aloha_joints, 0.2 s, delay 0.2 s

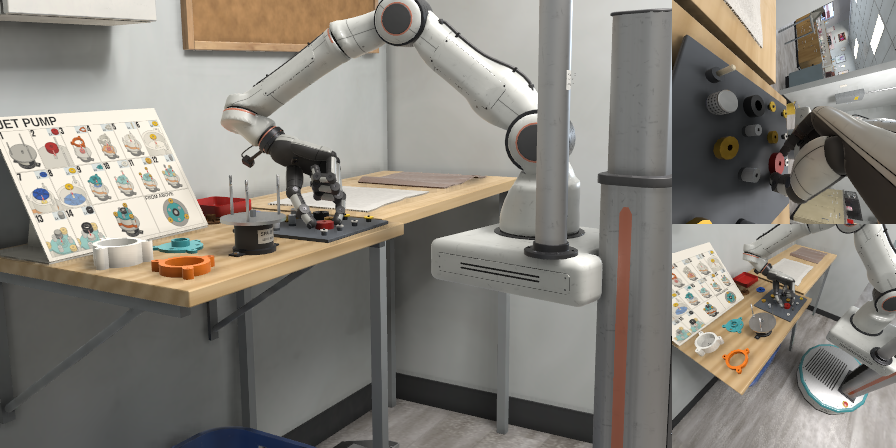R joints -24 42 79 -56 139 76, 466 191 880, -52 24 -82, -46 -89 3, 18, tips 21 38 176, 22 94 178, 9 61 93, -14 58 83, -30 58 75. Torso joints 462. Base. Camera -777 1357 1174, 71 -68 -18, -70 -72 -2
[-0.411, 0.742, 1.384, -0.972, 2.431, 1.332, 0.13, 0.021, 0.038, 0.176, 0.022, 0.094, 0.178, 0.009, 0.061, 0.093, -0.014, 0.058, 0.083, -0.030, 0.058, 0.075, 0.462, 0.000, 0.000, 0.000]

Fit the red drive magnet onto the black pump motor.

[-0.401, 0.737, 1.272, -1.050, 2.683, 1.272, 0.03, 0.021, 0.044, 0.175, 0.022, 0.089, 0.177, 0.009, 0.063, 0.090, -0.015, 0.060, 0.080, -0.030, 0.059, 0.073, 0.462, 0.000, 0.000, 0.000]
